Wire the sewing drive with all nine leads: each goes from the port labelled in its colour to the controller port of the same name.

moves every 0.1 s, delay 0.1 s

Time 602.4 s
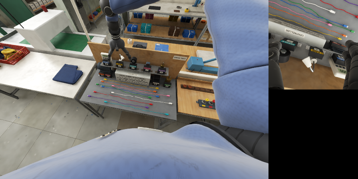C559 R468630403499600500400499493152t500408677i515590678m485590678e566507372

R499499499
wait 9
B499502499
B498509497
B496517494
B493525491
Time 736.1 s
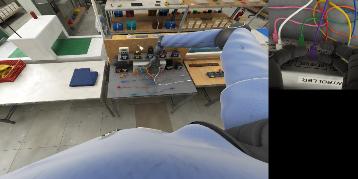C559 R555699442498599512401500485026t500475659i515523660m485524660e622562361

Rm500499500
Rm500498500
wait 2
R500488494500501500500t500496500i500504500m500504500
R502478489500503500500e507489498
R510477485500508500500
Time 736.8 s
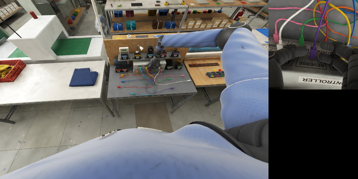C559 R555698441498599512401500485026t500475659i515524660m485523660e623561360

R518483482500512499500
R528487483500515499500
R534490486499517500500
R537494489499518500500
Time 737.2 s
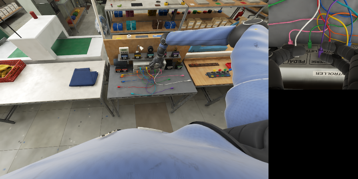C559 R563689435501599513400501502033t500472659i515527660m485527660e633557356

R538496492500518500500e521500485
R539497493500518500500e519498486
R539497494499517499500e516502487
R538499496499517499500e513505489
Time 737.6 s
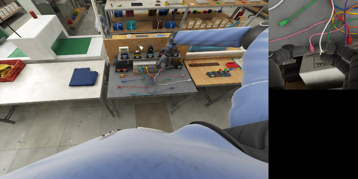C559 R580687431504599512404500530033t500472659i515527660m485527660e643555348

R538502496500518500500e513506489
R540502497500518500500
R540502498500517499500
R539504498500517499500
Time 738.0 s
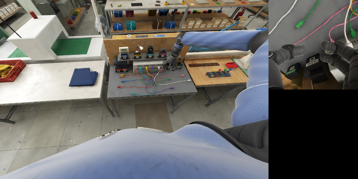C559 R598689430507599510416501554033t500472659i515527660m485527660e650557342

R538504499500518499500
R538506499500518500500e507506492
R538507499500517500500e505505494
R539509499500517499500
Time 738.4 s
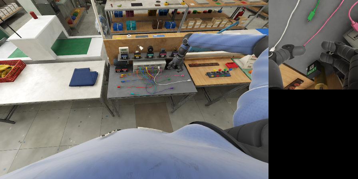C559 R616692430510599507434501575033t500472659i515527660m485527660e654560338

R537510500500518499500
R536513500500518499500
R535515500500517499500
R532520499501517499500
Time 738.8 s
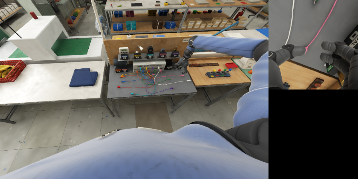C559 R633698430511599503457502590033t500472659i515527660m485527660e656564336

R527522500501517500500e493516505
R518521499500513500500
R509515499500509499500
R503507498
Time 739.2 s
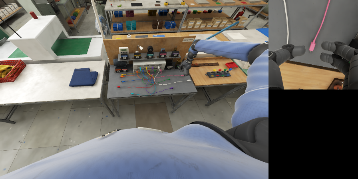C559 R645707431512599500479503598033t500472659i515527660m485527660e654569336

R500500499501501500500
hold
hold
hold
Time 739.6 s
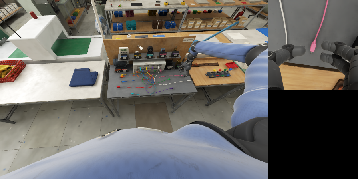C559 R647710430512599500484502599033t500472659i515527660m485527660e654571336

hold
R498498499
hold
hold
hold
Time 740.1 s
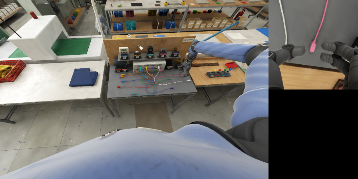C559 R646710430512599500483502599033t500472659i515527660m485527660e654571336

R500505500500501499500t500507500i500495500m500495500
R502512500
R502513500500501500500i500495500m500495500
R501510499t500503500i500495500m500495500
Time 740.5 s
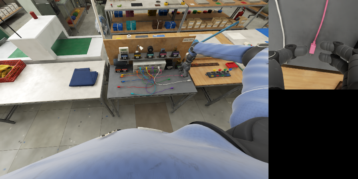C559 R647713431513599499484503599023t500477659i515523660m485523660e652573337

R500506499i500496500m500496500
R499504499t500499500i500499500m500499500
R499504498t500502498i500497499m500497499
R499505498t500502500i500499500m500499500
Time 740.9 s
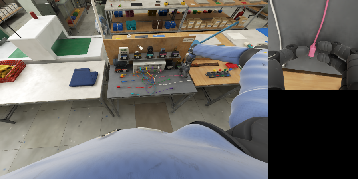C559 R647717431512599499485502599018t500479659i515519660m485519660e651575338

Rt500503498i500497499m500497499
Rt500499500i500499500m500500501
R499498499t500503500i500496500m500496500
Rt500504501i500495500m500495500
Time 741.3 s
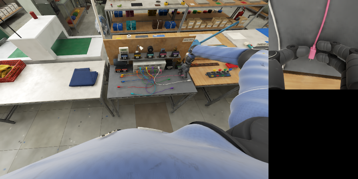C559 R647719431512599499485502599014t500481658i515517660m485518660e651576338

Rm500495500
Rt500499500i500495500m500499500
Ri500495500
Ri500494500m500501500
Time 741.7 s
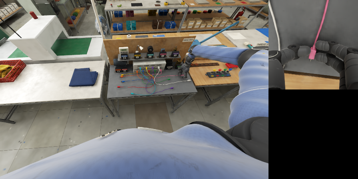C559 R647719431512599500485502599009t500482659i515513661m485514661e651576338

Ri500494500
Ri500494499
Rt500504499i500497498m500497499
Rt500510495i500494495m500492496
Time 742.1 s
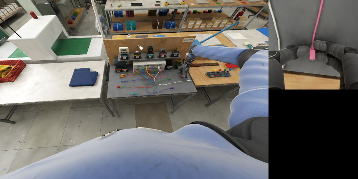C559 R647719431512599500485502599008t500481659i515508661m485515661e651576338

Rt500515492i500489493m500488494
Rt500515491i500488492m500487493
hold
Rt500515492m500487493
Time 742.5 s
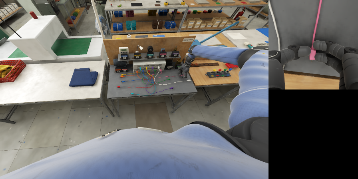C559 R647719431512599500485502599005t500484658i515508660m485514660e651576338

Ri500488493
hold
hold
hold
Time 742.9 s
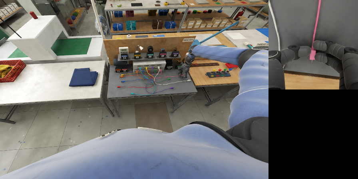C559 R647719431512599500485502599005t500484658i515508660m485514660e651576338

R499496499
R498488499500499500500
R496478498500496500500
R491471497500491500500e505484499
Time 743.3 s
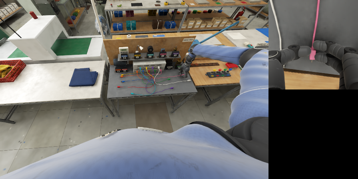C559 R647716431512599500483502599005t500484658i515508660m485514660e651575337

R487468497500486500500
R482468497500483501500
R478470497499482501500
R476472498499482501500
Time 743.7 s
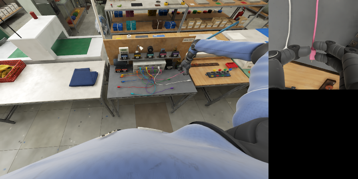C559 R641703430511599503462502592005t500484658i515508660m485514660e656567335

R474474498499482501500
R473475498500482501500
R472475499500483501500e497488506
R471476500499483501500e494488508
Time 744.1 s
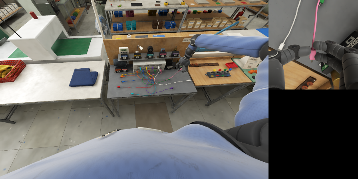C559 R629692430509599506438501578005t500484658i515508660m485514660e658560333

R469477501499482501500e493489508
R469479501499482501500
R470479502499482501500
R470480502499482501500
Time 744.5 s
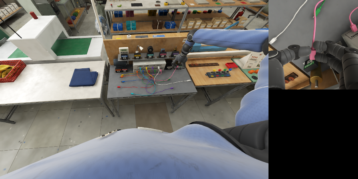C559 R616683431506600507419501558005t500484658i515508660m485514660e657554336

R469481504499482501500
R468482505499483500500
R467483506499483500500
R468483508499482501500e484490516
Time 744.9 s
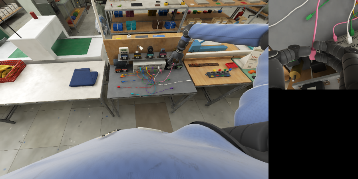C559 R602675433504600507406501534005t500484658i515508660m485514660e653551340

R468485510499482501500e482490517
R469487513499482500500e479494519
R470489517499483500500e475496521
R474494521499484501500e473498521
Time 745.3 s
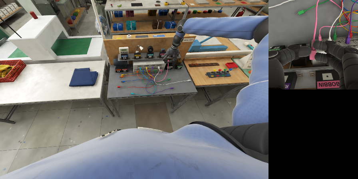C559 R589670439501600506400501506005t500484658i515508660m485514660e645546347

R478498524500486501500
R487501524500492500500
R493502521501497500500
R497502511501499500500
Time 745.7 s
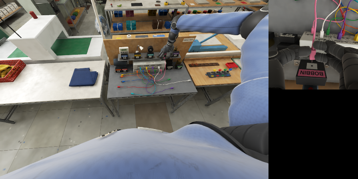C559 R581669450499600505401500490005t500484658i515508660m485514660e634545355

R499499502
hold
hold
hold
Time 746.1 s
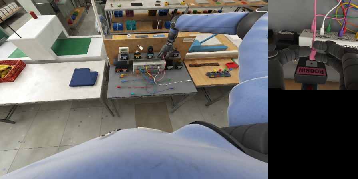C559 R581670451499600505401500489005t500484658i515508660m485514660e631546357

hold
R498499501499501499500
R498499502498501499500
R497498503498501499500
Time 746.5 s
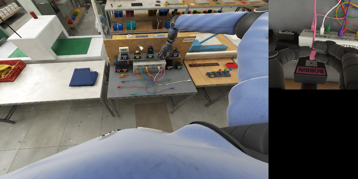C559 R580670452500600504401500490005t500484658i515508660m485514660e630546357

R499498504
R499498505
R499498506
hold
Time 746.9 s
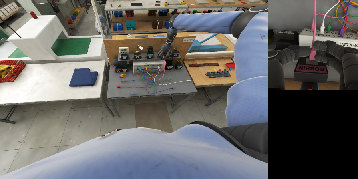C559 R581670454500600503400501491005t500484658i515508660m485514660e627546360

hold
hold
R499498504t500517490i500485491m500484492
R498498507t500521487i500482489m500481490
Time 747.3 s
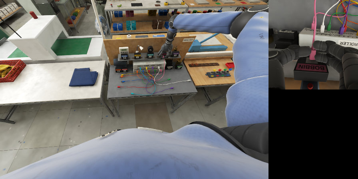C559 R581670455500600503400501491005t500484658i515508660m485514660e626547360

R498498508t500521486i500482488m500481489
R498498509t500522486i500481488
hold
hold
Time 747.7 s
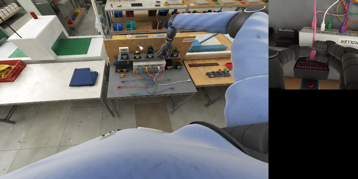C559 R581670457501600503400501491004t500484658i515508661m485514660e624547362

hold
R499499502
R499499500
Rt500515490i500489492m500487493
Rt500502497i500503497m500499498
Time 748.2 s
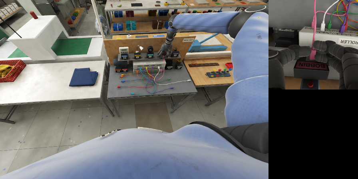C559 R581670456501600503400501491004t500484658i515508661m485514660e625547361

R498499500t500493500i500513499m500508500
Rt500491501i500515500m500509500
Rt500491502m500509500
R499497498500500499500t500496501i500505501m500504501
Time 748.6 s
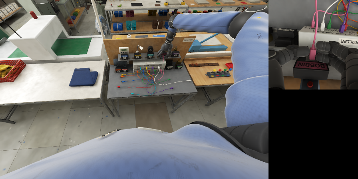C559 R580671456500600503400501491017t500479658i515518659m485519660e624547361

Rm500502500
Rt500501500
Rm500499500
hold
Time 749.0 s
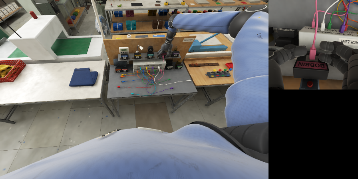C559 R580670456501600503400502491026t500475659i515523660m485524660e625547361

hold
hold
hold
R499498498
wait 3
R500488494500501500500t500496500i500504500m500504500
R501479488500503500500
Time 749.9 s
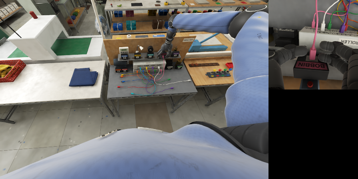C559 R580670456501600503400502491025t500476659i515523660m485523660e625547360

R506479479500507500500e518490489
R509486471500512500500
R513490467501515500500
R515495465501517500500
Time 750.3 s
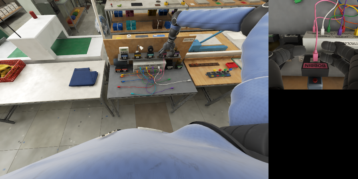C559 R583663448502600504400502502032t500472659i515527660m485527660e634542355

R516500465501518500500e528501479
R516505465500517499500e522493482
R516510466500517499500e521497482
R517515468501518500500e520507482
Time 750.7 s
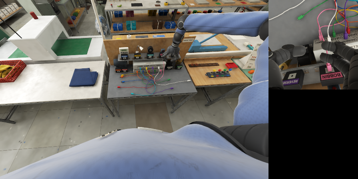C559 R590664433503600505404502528032t500472659i515527660m485527660e646541345

R517518472501517500500e519513483
R515523475500517499500
R513528479500517499500
R510532482501517499500
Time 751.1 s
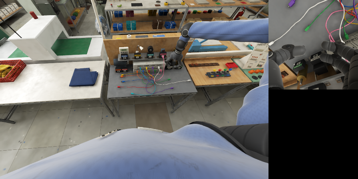C559 R598672421506600506415502553032t500472659i515527660m485527660e655545338

R508533486501517499500
R506535489501517499500
R502536494501517499500
R500536497501517499500
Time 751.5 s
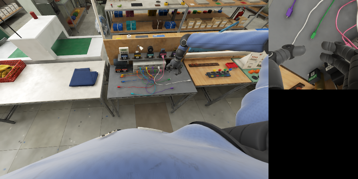C559 R602688415509600505432503573032t500472659i515527660m485527660e657554336

R498536500501517498500
R495534502501516499500
R495527502501513499500
R496518502501509499500
